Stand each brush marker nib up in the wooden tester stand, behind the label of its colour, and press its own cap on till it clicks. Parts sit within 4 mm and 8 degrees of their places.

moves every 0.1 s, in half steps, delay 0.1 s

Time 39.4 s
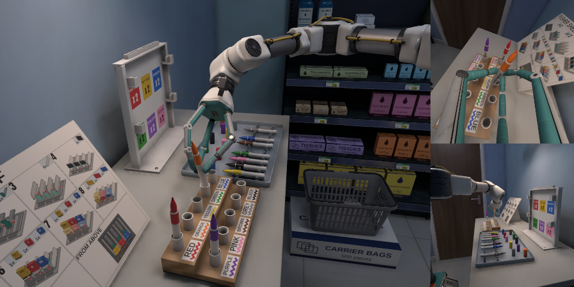C528 R485587387476550417407512535009t500483700i506505698m493505698e583539495

R462504420480472528500e443578439
R472514439484480520500e458566451
R483522463
R493520483
R500512493
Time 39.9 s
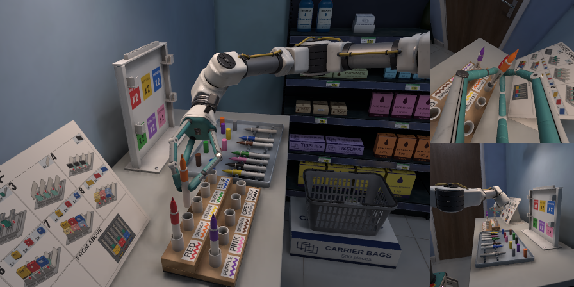C528 R479588374483537409402501519009t500483700i506505698m493505698e572552485

hold
hold
hold
R503506493503500501500
R502514489504500499500
R502524489
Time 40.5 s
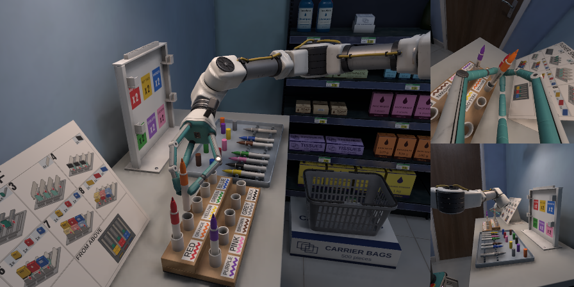C528 R479589374483537409402500519009t500483700i506505698m493505698e572554484

R502530492
R502534496502500499500
R501536497
R502534496
R502530496
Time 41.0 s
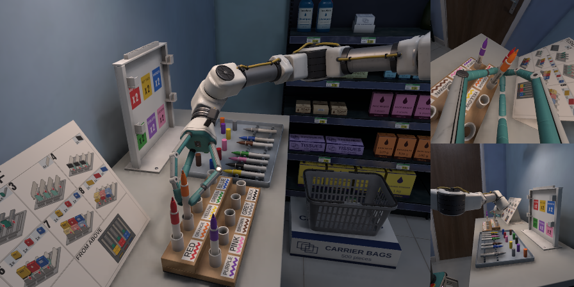C528 R479596373483539409402501518009t500483700i506505698m493505698e571556483

R502518496
hold
hold
hold
Rt500519493m502489497
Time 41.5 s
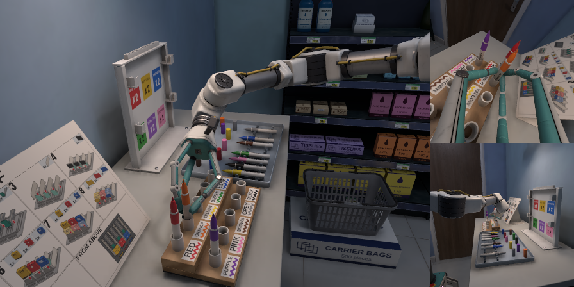C528 R479600372483539409402501518009t500483700i506505698m493505698e571558482

hold
R502496499t500510497i499494499m501494499
R501496502t500499500i500499500m501500500
R502492506t500499500i501500500m499500500
R505488511t500499500i502501500m498500500
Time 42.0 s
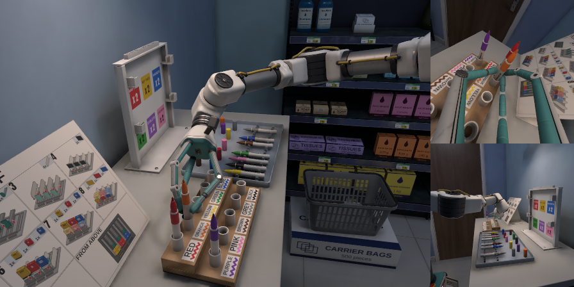C528 R479600373483539409402501518011t500481700i506505698m493506698e571558482

R507480522503504498500t500499500i502501500m497501500e511478517
R511470531506510491500t500498500i503501500m497501500
R514462543513518484500t500497500i503501500
R517460548518524476500t500499500i506503501m496502501
R521464551523530473500t500502500i506502501m495502501
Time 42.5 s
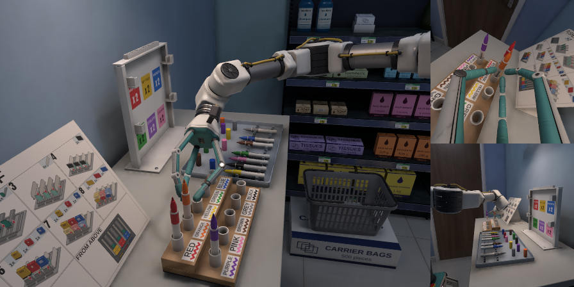C528 R480595379480543412403505524018t500478700i510507698m489507698e574553486

R527470552524532470500m495502501
R532480553524534470500e533404531
R535490554524534467500i502501501
R537498552524534467500i501501500
R537500550524534467500
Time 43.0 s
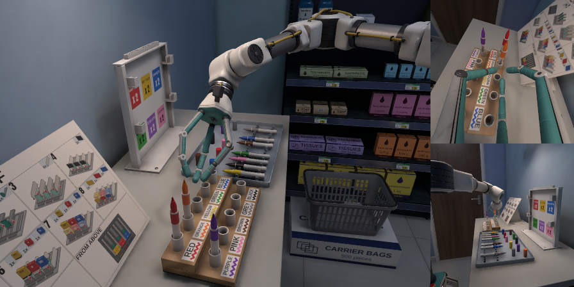C528 R485592391473561426414519547024t500481700i516509700m484509699e580533493

R539502549525534469500
R538502547525534469500
R538504547525534469500e516440499
R536504548524534467500e510442493
R536504548524534467500
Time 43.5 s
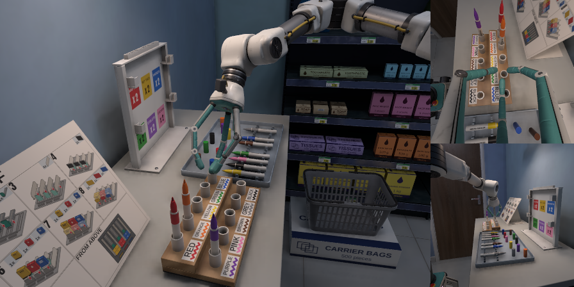C528 R493595402473578444433526569025t500481700i516510699m484509699e585519495

R536504548524532467500
R535502549525532469500
R535502549525532469500
R535504549525534469500
R535506549525534469500
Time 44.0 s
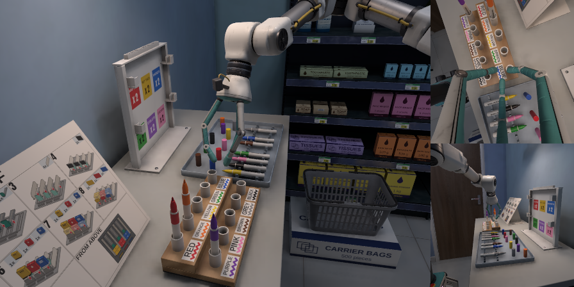C528 R500597414481591464456525586025t500481700i516510699m484509699e586509493

R535506549525534469500e487466477
R533506547525534469500e486466475
R532506548525534469500e481468472
R533506547524532467500
R533506550524532467500
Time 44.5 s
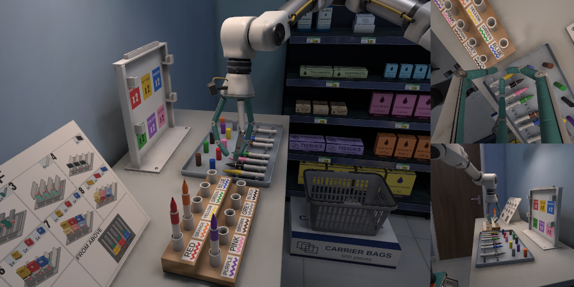C528 R507599426495598483483516597025t500481700i516510699m484509699e584502489

R533506550524534467500
R533508550525534469500
R532508548525534469500
R530508550525532469500
R531510551525532469500e466498467
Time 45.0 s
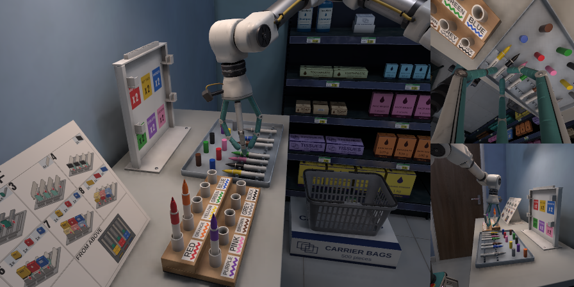C528 R515601437515599498508501600025t500481700i516510699m484509699e580499483

R529518548524530470500
R526530540521528474500
R519540528514520481500
R512544514510512489500
R506536506
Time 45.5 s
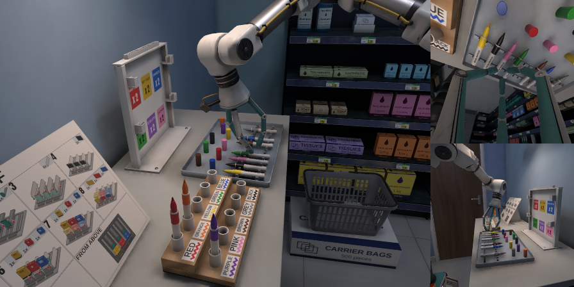C528 R521606447533594507526484595025t500481700i516510699m484509699e574500478

hold
hold
hold
hold
R499510498
R499524498500502500500
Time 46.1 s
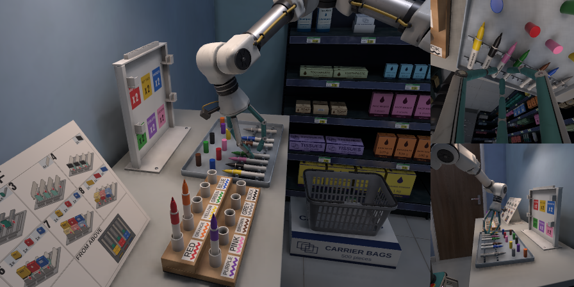C528 R521610447534594508527483595025t500481700i516510699m484509699e572502477

R500534500
R500536500
R502524499
R501512497
hold
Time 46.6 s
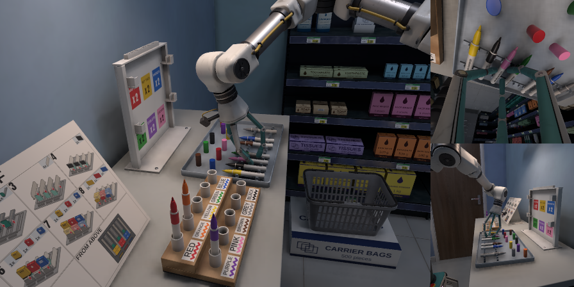C528 R521616447535594507527483595025t500481700i516510699m484509699e570505477

hold
hold
hold
hold
Rt500506499i496497500m503498500
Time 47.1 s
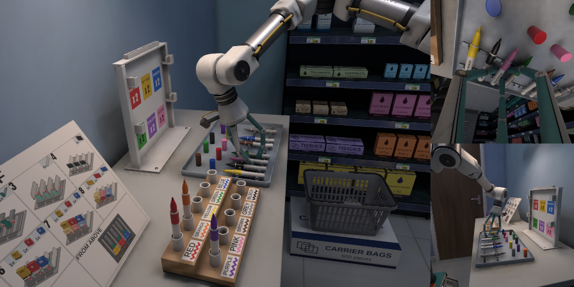C528 R521617447535594507527483595025t500481700i516510699m484509699e570506477

hold
Rt500501499m504498500
Rt500499500i501500500m504498500
Rt500505499i494496498m505497499
Rt500512497i488493495m509494496
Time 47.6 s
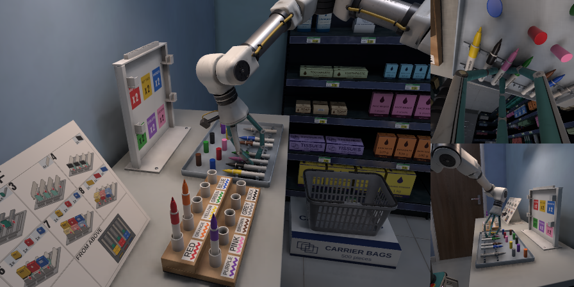C528 R521617447535594507527483595019t500482699i513508700m487508699e570506477

Rt500516495i483490493m513491494
Ri486490494
R502488499t500516495i491489496m511490495
R502472499t500515495i494488496m509490495e505484497
R501452494498496504500t500514495m509489495e516478506
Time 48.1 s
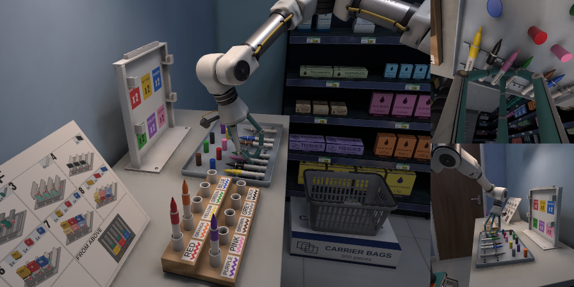C528 R521616447535594507527483595010t500485699i506507697m492507698e570506477

R502440489494490509500e529470515
R501436480488482518500i494488496m507489496e541468526
R498442468482476524500e549474535
R493452457478470529500e547482536
R491464446476468530500t500515495i495487496m506489496e544496538
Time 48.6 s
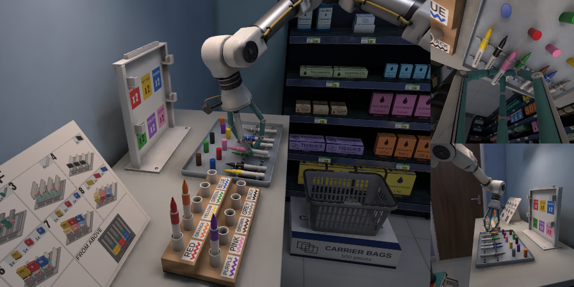C528 R520606445527596504521490597010t500484699i507506698m493506697e576499480

R489474440478466531500e540502536
R488482438476466533500t500516495i496487497m505488497e536512536
R487484437476466533500e536514536
R487486437475468531500
R487486437475468531500
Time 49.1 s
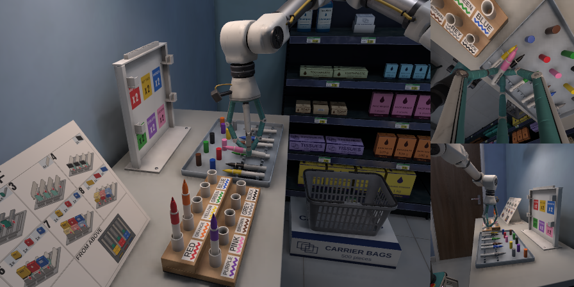C528 R517602433506600492498508600010t500484699i507505698m492505698e585499487

R487488437476468533500i496487497m503488497
R488488438476466533500
R488486438476466533500
R487486439476466533500
R485488438476466533500e519536526
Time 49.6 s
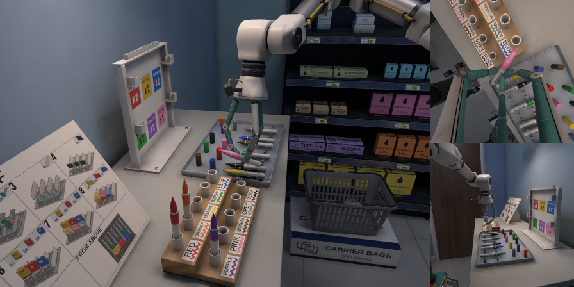C528 R513599420488596475472521594010t500483699i507505698m492505698e590504493

R484490439476468533500e518534524
R484490439475468531500
R484490439475468531500
R484490439476466533500
R484490439476466533500
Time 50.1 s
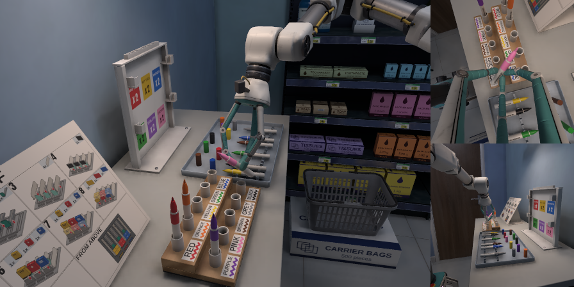C528 R508597406476586455446527580010t500483699i507505698m492505698e592510497

R484490439474466534500
R484490439474468534500
R482492440476468533500
R481492438476468533500e483554499
R480492437476466533500
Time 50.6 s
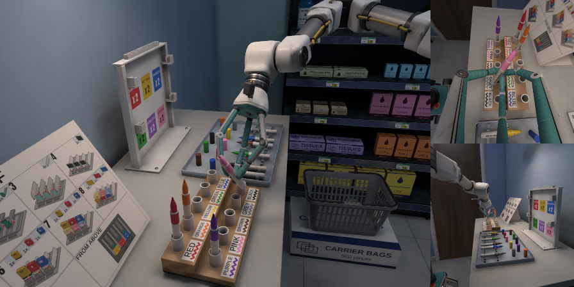C528 R504594393471571435424524560010t500483699i507505698m492505698e592520499

R480492437476466533500
R480492437476466533500
R480492437476466533500
R480492437476466533500
R479496439476470530500
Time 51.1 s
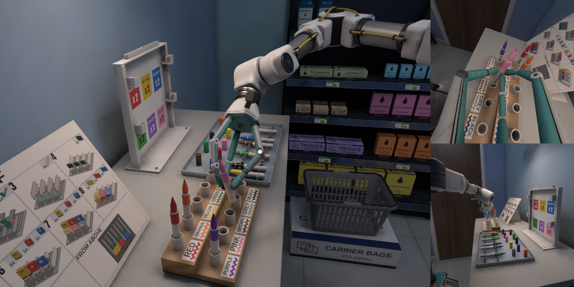C528 R500592380475552419408513537010t500483699i507505698m492505698e586534498

R482506443480474528500
R486516454484480520500
R494524468
R499522484
hold
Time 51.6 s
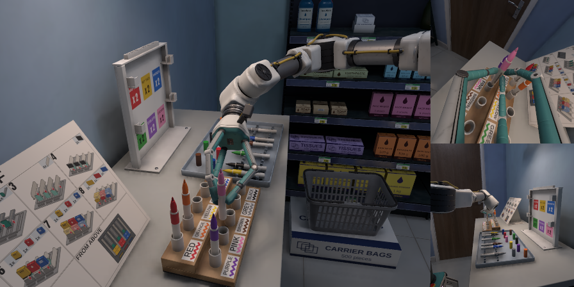C528 R497593369482538409402501520010t500483699i507505698m492505698e580552492

R501504497499500503500
Rt500518494i497488497
hold
hold
R501508494498500497500
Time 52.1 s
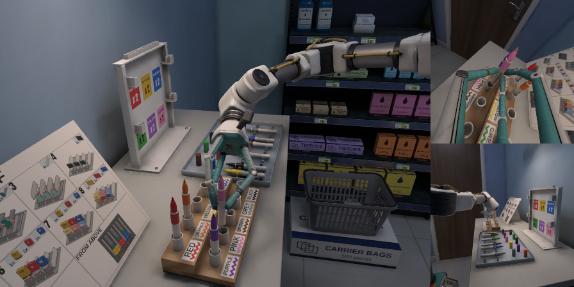C528 R497594368482536409402500519010t500483699i507505698m492505698e580554491

R502516492495500496500
R502528492495500496500e498524494
R501532494
R502534496
R501536497
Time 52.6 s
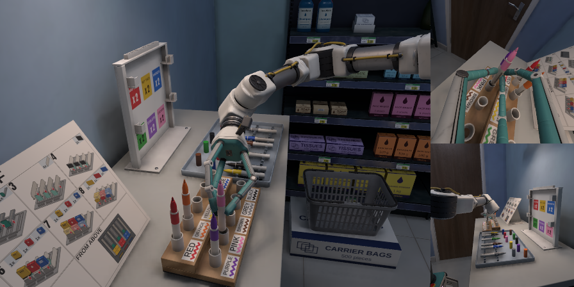C528 R497598368483535408402502519010t500483699i507505698m492505698e580557490

R501534497503500501500
R501528497504500499500
R501518497
hold
hold
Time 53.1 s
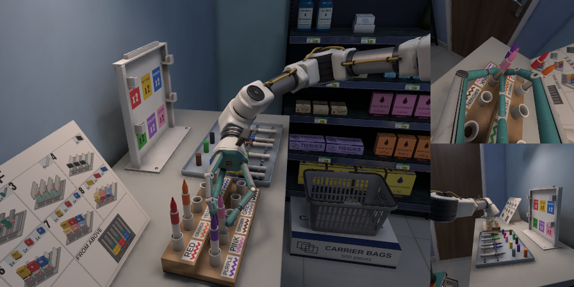C528 R497605368483536408402502519010t500483699i507505698m492505698e580560489

hold
hold
R502498499t500509497i499494498m502495498
R502496503t500501500i500500501m500500501
R503492508t500499500i501500500m499501500
R504486514502502499500t500499500i502501500m498501500
